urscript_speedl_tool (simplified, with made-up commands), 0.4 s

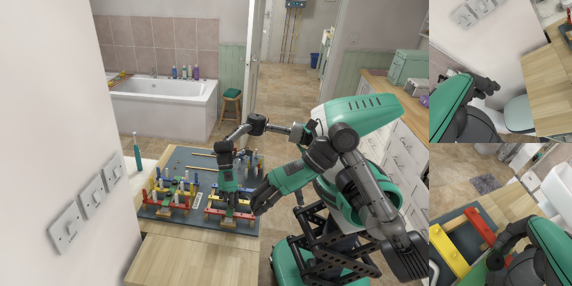R 71 756 763, -1 100 1, 17 1 -99, 33, tips 15 23 125, 24 71 126, 7 71 125, -10 41 66, -21 39 60. L 158 466 465, 0 100 0, 100 0 9, 96, tips 15 12 123, 21 -106 124, 4 -106 125, -13 -107 122, -28 -104 102. Base. Camera 831, 0 53 85, 100 -1 0

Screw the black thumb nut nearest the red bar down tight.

right: speedl(in_tool([-0.001, -0.003, 0.002, 0.00, -0.01, -2.06]), a=5)
right: rq_move(192)
right: set_thumb([0.000, 0.015, 0.000])
right: set_index([0.000, -0.015, 0.000])
right: set_middle([0.000, -0.010, 0.003])
right: set_ring([0.000, 0.000, 0.000])
right: set_little([0.000, 0.000, 0.000])
left: speedl(in_tool([0.000, 0.000, 0.000, 0.00, 0.00, 0.00]), a=5)
left: rq_move(0)
left: set_thumb([0.000, 0.000, 0.000])
left: set_index([0.000, 0.000, 0.000])
left: set_middle([0.000, 0.000, 0.000])
left: set_ring([0.000, 0.000, 0.000])
left: set_little([0.000, 0.000, 0.000])
set_base([0.000, 0.000, 0.000])
